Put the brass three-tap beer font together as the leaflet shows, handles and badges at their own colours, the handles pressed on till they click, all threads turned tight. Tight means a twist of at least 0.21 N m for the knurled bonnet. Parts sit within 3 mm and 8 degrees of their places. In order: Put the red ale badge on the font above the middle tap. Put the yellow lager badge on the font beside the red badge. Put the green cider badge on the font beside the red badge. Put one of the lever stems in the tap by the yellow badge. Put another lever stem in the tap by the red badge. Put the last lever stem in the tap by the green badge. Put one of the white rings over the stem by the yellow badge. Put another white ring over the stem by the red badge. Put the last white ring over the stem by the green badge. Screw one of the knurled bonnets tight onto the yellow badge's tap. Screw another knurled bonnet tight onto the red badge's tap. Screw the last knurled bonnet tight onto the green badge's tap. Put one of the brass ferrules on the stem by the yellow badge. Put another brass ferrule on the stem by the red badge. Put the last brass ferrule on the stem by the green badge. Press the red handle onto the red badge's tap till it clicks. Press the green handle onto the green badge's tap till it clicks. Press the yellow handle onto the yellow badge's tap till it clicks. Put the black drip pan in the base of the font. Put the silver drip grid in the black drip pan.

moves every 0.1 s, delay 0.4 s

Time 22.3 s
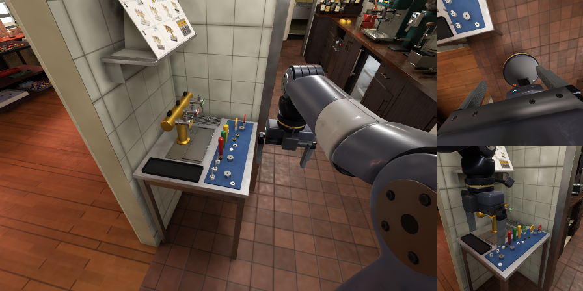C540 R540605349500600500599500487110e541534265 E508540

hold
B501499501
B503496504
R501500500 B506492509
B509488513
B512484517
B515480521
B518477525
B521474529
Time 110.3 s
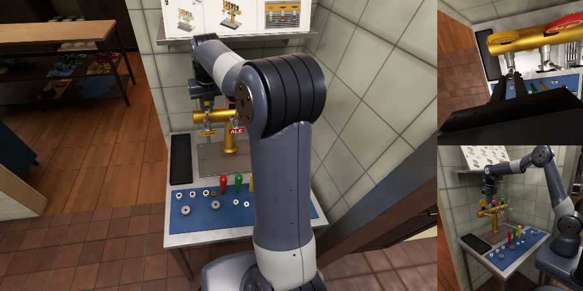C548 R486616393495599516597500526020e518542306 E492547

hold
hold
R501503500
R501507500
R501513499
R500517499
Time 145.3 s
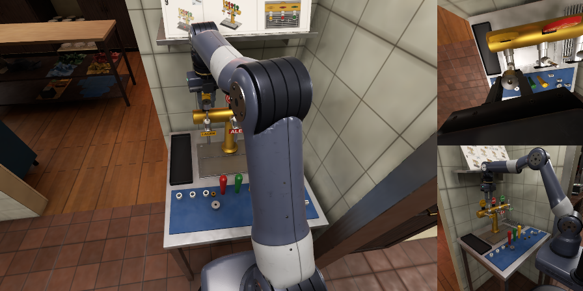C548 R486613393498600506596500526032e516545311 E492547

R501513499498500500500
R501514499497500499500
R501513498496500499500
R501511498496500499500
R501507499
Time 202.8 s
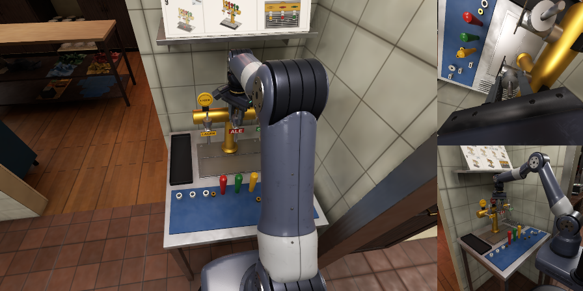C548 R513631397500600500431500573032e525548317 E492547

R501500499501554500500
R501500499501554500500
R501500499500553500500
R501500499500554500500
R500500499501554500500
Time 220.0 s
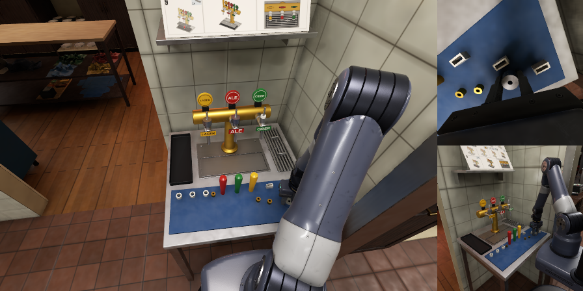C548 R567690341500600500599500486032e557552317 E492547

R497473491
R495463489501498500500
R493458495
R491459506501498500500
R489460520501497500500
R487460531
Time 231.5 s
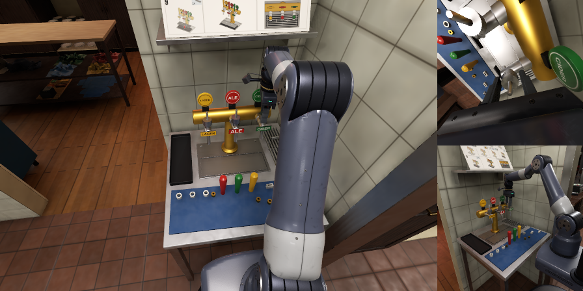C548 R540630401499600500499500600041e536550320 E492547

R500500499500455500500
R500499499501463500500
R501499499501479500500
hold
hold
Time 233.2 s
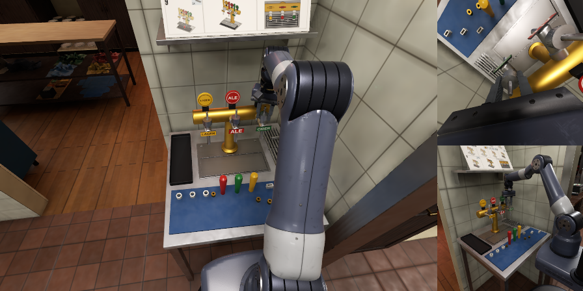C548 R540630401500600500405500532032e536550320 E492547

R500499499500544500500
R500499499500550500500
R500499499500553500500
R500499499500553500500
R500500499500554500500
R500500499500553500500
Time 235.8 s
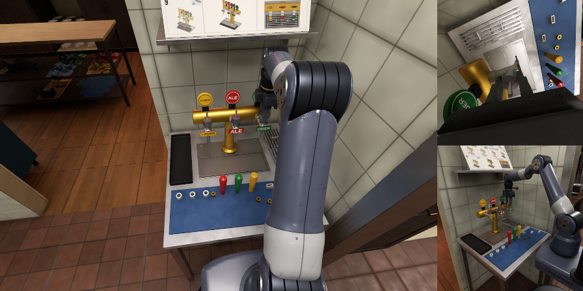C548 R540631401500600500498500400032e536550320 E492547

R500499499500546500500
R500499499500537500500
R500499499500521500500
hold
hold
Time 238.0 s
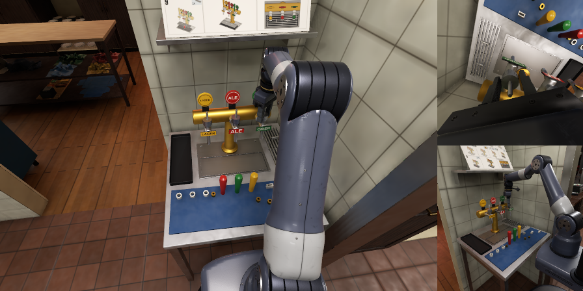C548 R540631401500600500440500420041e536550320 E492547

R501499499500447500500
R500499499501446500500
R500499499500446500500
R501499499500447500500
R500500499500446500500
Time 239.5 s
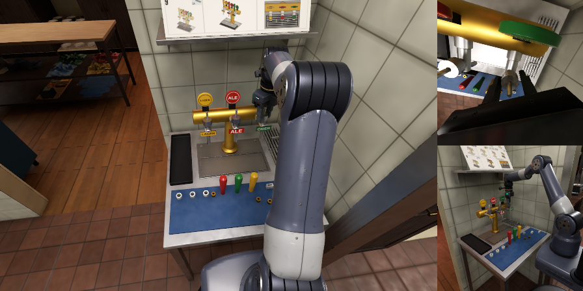C548 R540631401500600500571501570041e536550320 E492547

R501500499500446500500
R500500499500447500500
R500499499500447500500
R500499499500451500500
R501499499500457500500
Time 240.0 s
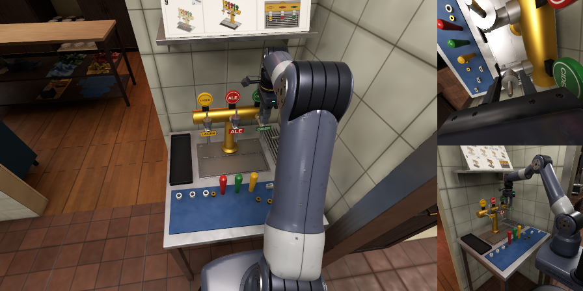C548 R540631401500600500479500598041e536550320 E492547

R501499499500470500500
R500499499501487500500
hold
R500499499500500500488
hold
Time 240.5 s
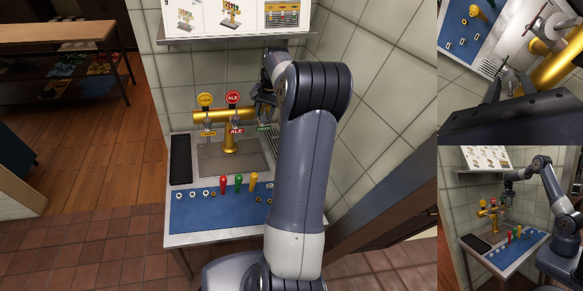C548 R540631401500600499409500542041e536550320 E492547

hold
hold
hold
R500499499500500500496
hold
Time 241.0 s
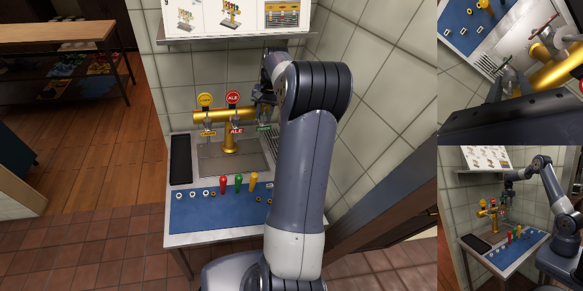C548 R540631401500600500405500531032e536550320 E492547

hold
R500499499500516500500
R500499499500532500500
R500499499500544500500
R500499499500551500500
R500499499500553500500
R500499499500553500500
R500499499500554500500
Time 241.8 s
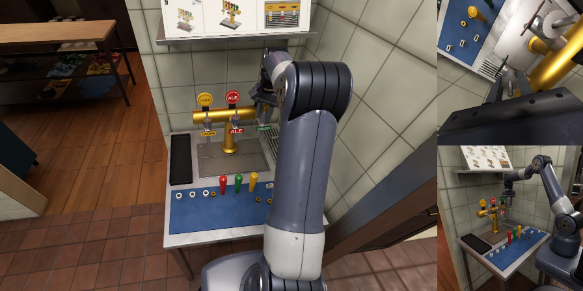C548 R540631401500600500419500559031e536550320 E492547

R500499499500554500500
R500499499500553500500
R500499499500554500500
R500499499500554500500
R500499499500553500500
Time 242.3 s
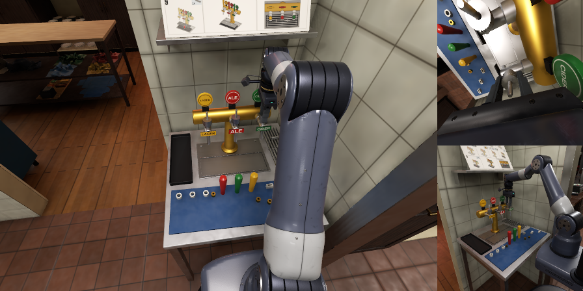C548 R540631401500600500505500600031e536550320 E492547

R500499499500553500500
R500499499500555500500
R500499499500554500500
R500499499500553500500
R500499499500554500500
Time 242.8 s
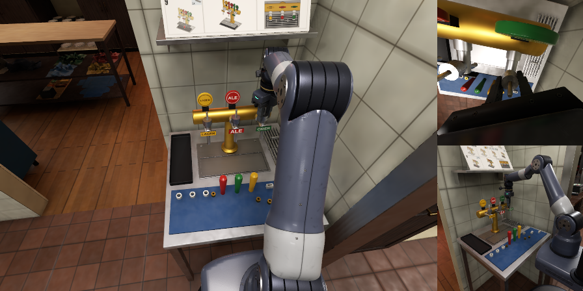C548 R540631401500600500586500551031e536550320 E492547

R500499499500554500500
R500499499500554500500
R500499499500553500500
R500499499500554500500
R500499499500555500500
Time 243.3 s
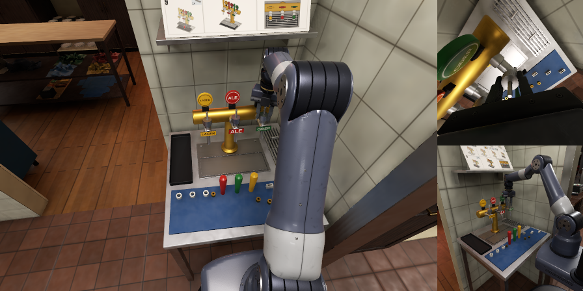C548 R540631401500600500589500454031e536550320 E492547

R500499499500554500500
R500499499500553500500
R500499499500553500500
R500499499500554500500
R500499499500554500500
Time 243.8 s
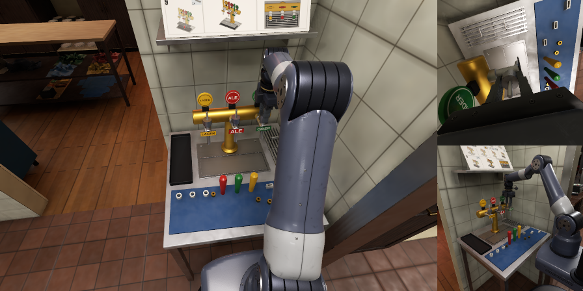C548 R540631401500600500509500400031e536550320 E492547

R500499499500553500500
R500499499500547500500
R500499499500539500500
R500499499500523500500
hold
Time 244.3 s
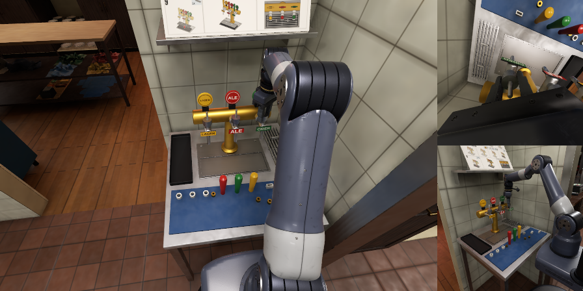C548 R540631401500600500421500438031e536550320 E492547

R500499499500501500500
hold
R500499499500500500510
hold
hold
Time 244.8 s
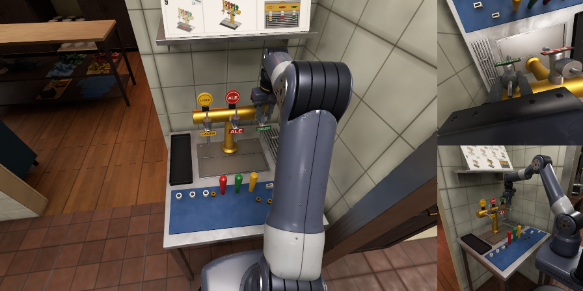C548 R540631401500600500402500479031e536550320 E492547

hold
R501500499500498500500
R501499499500485500500
R501499499500469500500
R500499499500457500500
R500499499500451500500
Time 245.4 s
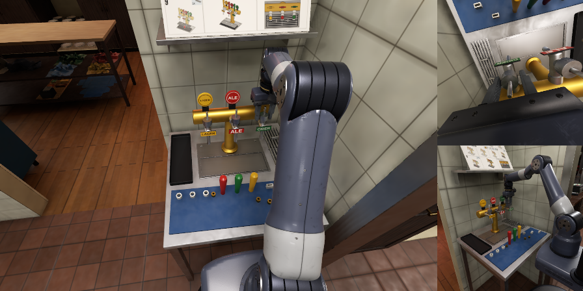C548 R540631401500600500402500479041e536550320 E492547

R500499499500447500500
R501499499500447501500
R500500499500447501500
R500500499500447500500
R500499499501447500500
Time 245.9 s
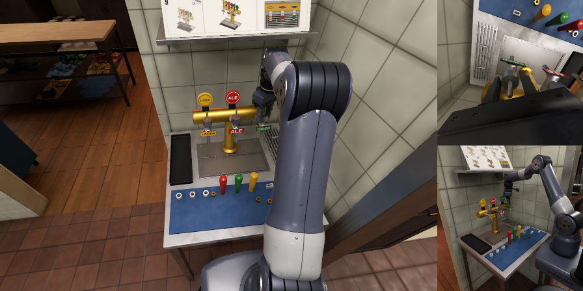C548 R540631401500600500431500428041e536550320 E492547

R501499499500446500500
R501499499500446500500
R500500499500446500500
R500499499500446500500
R500499499500446500500
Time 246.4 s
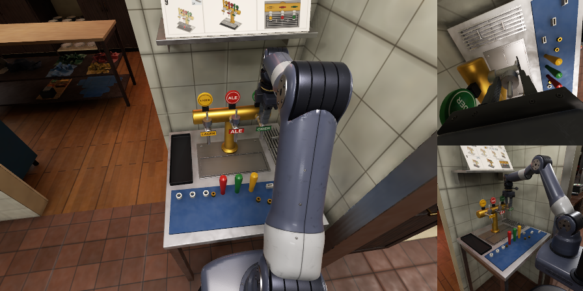C548 R540631401500600500522500403041e536550320 E492547

R500499499500446500500
R501499499500447500500
R501499499500446500500
R500500499500446500500
R500500499500447500500
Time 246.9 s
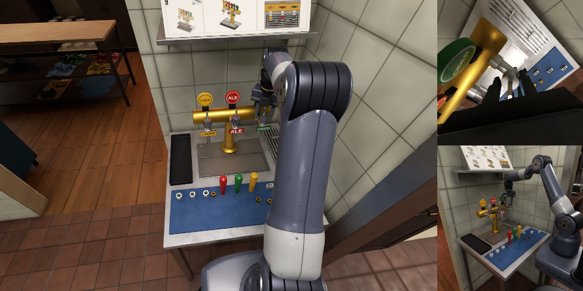C548 R540631401500600500594500467041e536550320 E492547

R500499499500446500500
R501499499500446500500
R501499499500446500500
R500499499500446500500
R500499499500447500500
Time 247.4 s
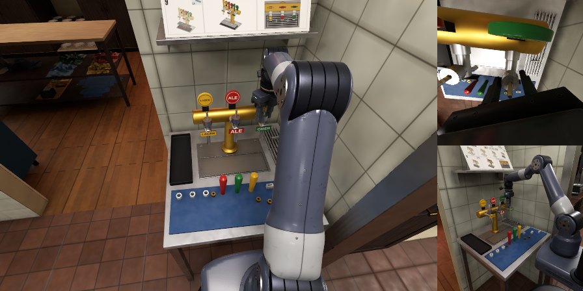C548 R540631401500600500579500561041e536550320 E492547

R500499499501447500500
R500500499501447500500
R501499499500447500500
R501499499500448500500
R500499499500452500500
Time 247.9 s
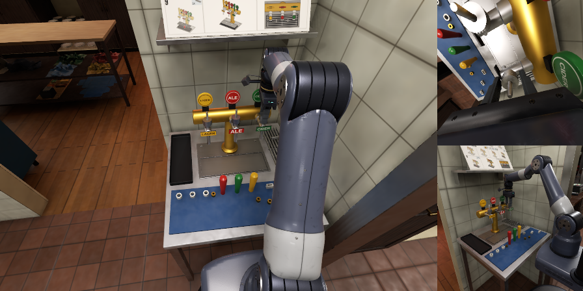C548 R540631401500600499491501600041e536550320 E492547

R500499499500462500500
R500500499500478500500
hold
R500499499500499500500
R500499499500500500483
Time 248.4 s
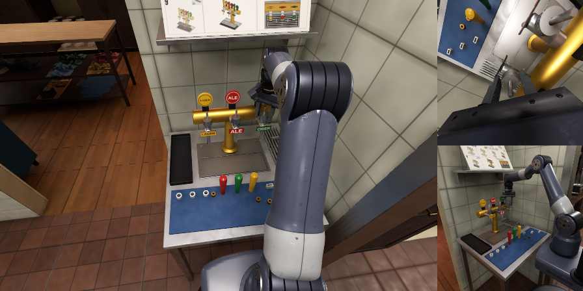C548 R540631401500600500413500550041e536550320 E492547

hold
hold
hold
hold
hold
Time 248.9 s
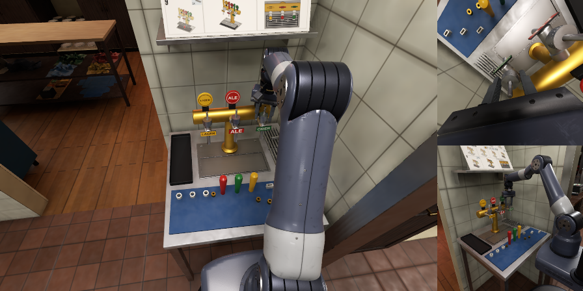C548 R540631401500600500405500532041e536550320 E492547

R500499499500516500490
R500499499500532500500
R500499499500543500500
R500499499500549500500
R501499499500553500500
R501499499500553500500
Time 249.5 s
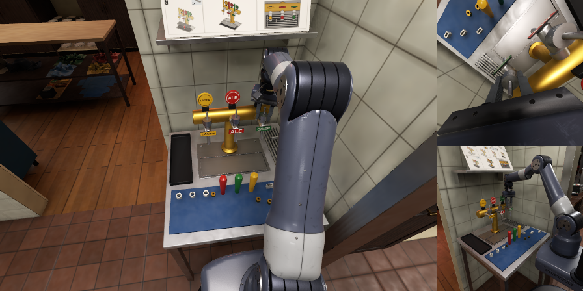C548 R540631401500600500408500540032e536550320 E492547

R501499499500554500500
R500499499500553500500
R500499499500553500500
R500499499500554500500
R500499499500554500500
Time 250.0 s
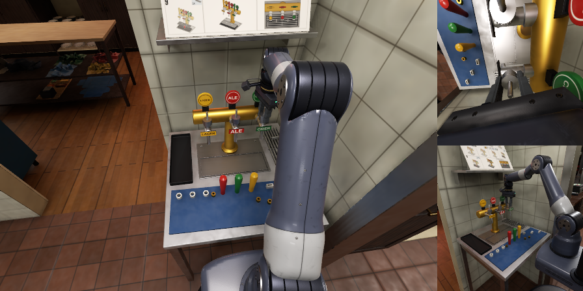C548 R540631401500600500474500597032e536550320 E492547

R500499499500553500500
R501499499500553500500
R501499499500553500500
R501499499500553500500
R500499499500553500500
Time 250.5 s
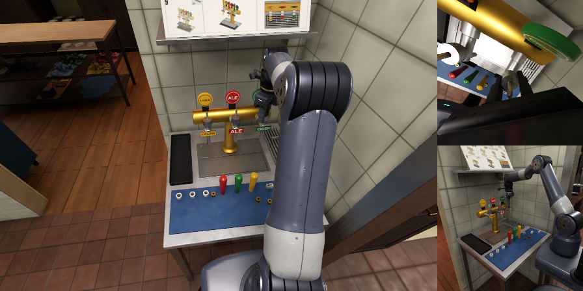C548 R540631401499600500567500574032e536550320 E492547

R500499499500554500500
R500499499500552500500
R500499499500554500500
R500499499500551500500
R500499499500546500500
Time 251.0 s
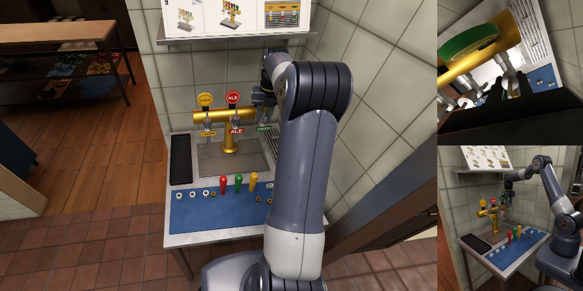C548 R540631401500600500599500484032e536550320 E492547

R500499499500539500500
R500499499500530500500
R500499499500523500500
R500499499500522500500
R500499499500524500500
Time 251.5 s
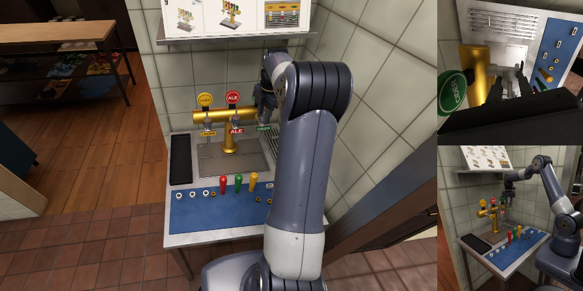C548 R540631401500600500545500411032e536550320 E492547

R500499499500524500500
R501499499500521500500
R501499499500513500500
hold
hold
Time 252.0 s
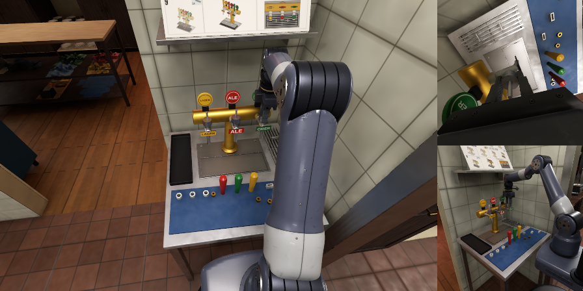C548 R540631401500600500499500400032e536550320 E492547

R500499499500501500511
hold
hold
hold
hold
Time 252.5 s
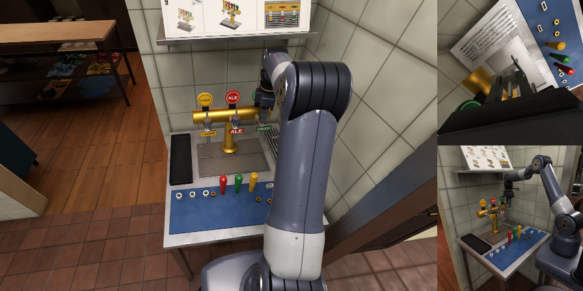C548 R540631401500600500481500402032e536550320 E492547

hold
R507499498
R514497496500500500487
R519491491
R520483486501499500500
R512472479501498499500
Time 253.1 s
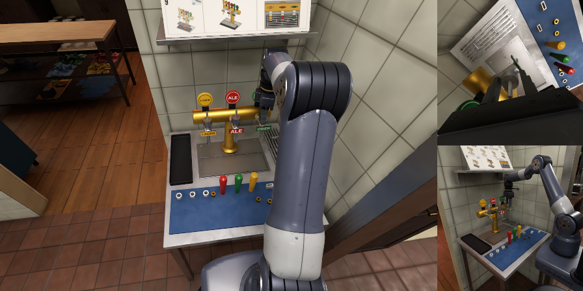C548 R540631401500600500480500402043e536550320 E492547

R502462475500497499500
R495457472500497499500
R493458471500497499500
R489467471500496498500
R484479472500494497500
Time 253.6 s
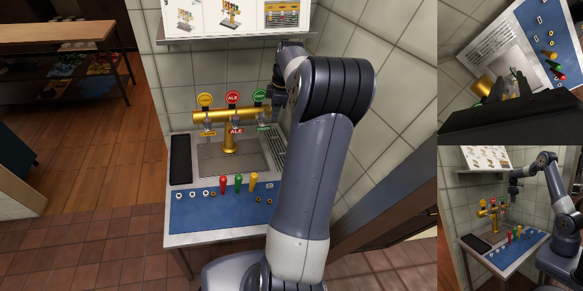C548 R548620393501600501483501401030e538543311 E492547

R477498472500492497500
R470513471500490496500
R467522471500489495500
R467524472500488496500
R467525471500488496500
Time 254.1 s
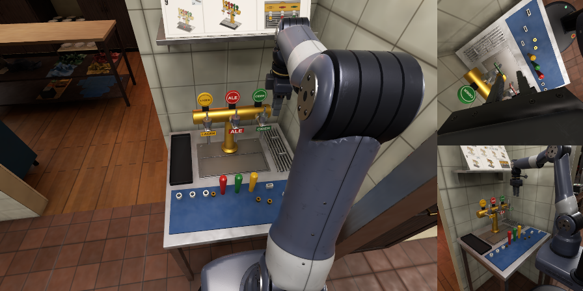C548 R542606380504600502491502400030e535536297 E492547

R467524471501489496500
R465525471501489496500
R465525471500488496500
R466525471500488496500
R467525472501489496500
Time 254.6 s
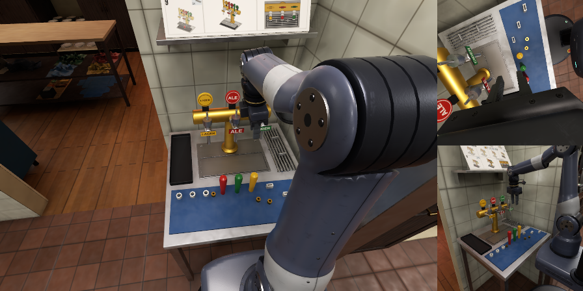C548 R525618364512599504512502401030e530532284 E492547

R469527475501490496500
R472531480500491497500
R478539490500493498500
R483545499500494499500
R486548503500495499500
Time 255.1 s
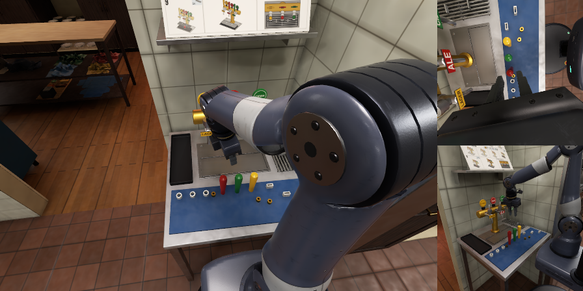C548 R506632349519598509533502406030e527531278 E492547

R488548505500496499500
R488550505500497499500
R488550505500497499500
R490546505500497499500
R493539504501497500500
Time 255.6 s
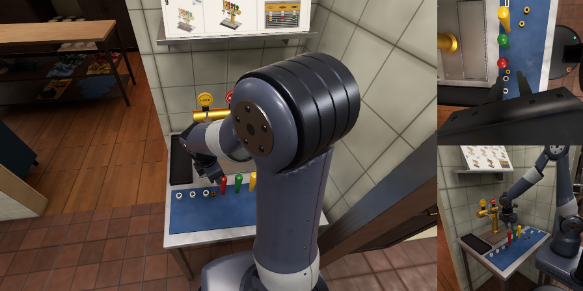C548 R496655345523597512544501410030e516535289 E492547

R497528503
R500515501
R501506500500500500500
hold
R501499500
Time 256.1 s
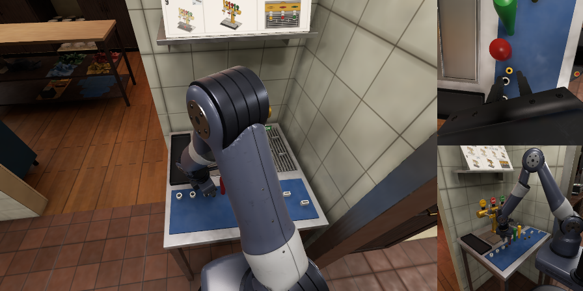C548 R491679348524596513549500413030e501547307 E492547

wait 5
R501500500
hold
hold
R501499500
hold
R501500500
R502504500
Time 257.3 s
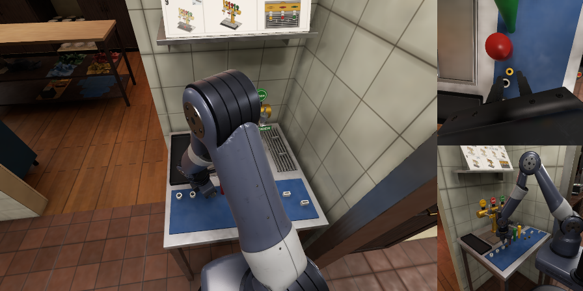C548 R491682349524596513549500413030e499550310 E492547

R504508501
R506513502
R506516502
R504514502
R503508501
R502503500
hold
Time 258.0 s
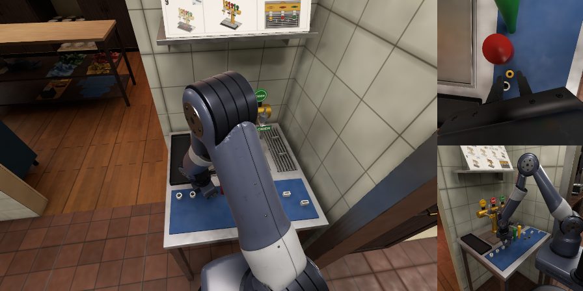C548 R492685349524596513549500413030e499552313 E492547

hold
R501499499500500500480
hold
hold
hold
hold
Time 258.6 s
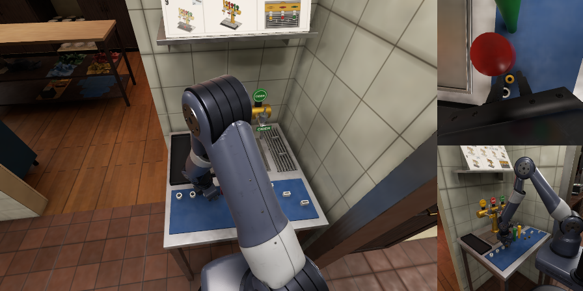C548 R493690350524596513549500413030e497555316 E492547

hold
R500500500500500500493
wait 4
R501493500
R501484499500499501500
R501469498500496501500
R501456498500494500500
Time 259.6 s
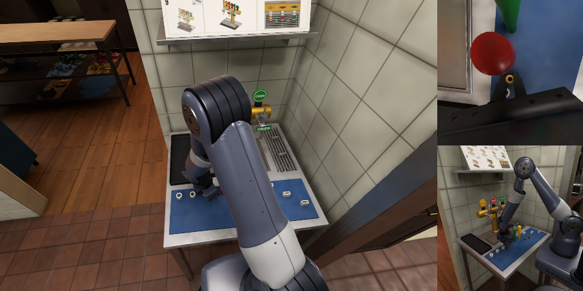C548 R493690350524596513549500413017e497555316 E492547

R501447498500492500500
R501446498500491500500
R501447499500490499500
R501451502500489499500
R500459510500487500500
